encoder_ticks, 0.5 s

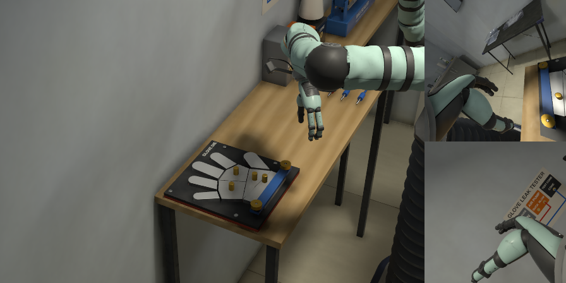R joints 44 15 -14 138 26 -91 148, 480 -73 481, 59 79 17, 81 -59 -5, 81, tips 13 -10 103, 18 89 104, 3 89 105. L joints 90 61 -92 106 155 -135 -111, 389 264 177, -1 1 -100, 73 -69 -1, 60, tips 13 -3 104, 20 -76 105, 5 -76 105. Torso joints 280. Base. Camera -44 1471 1096, 40 -69 -60, -87 -49 -2
2549,2214,1894,3620,2345,1010,3737,81,13,-10,103,18,89,104,3,89,105,3069,2740,1006,3257,3815,510,790,60,13,-3,104,20,-76,105,5,-76,105,280,0,0,2048

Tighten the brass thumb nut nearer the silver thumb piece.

done
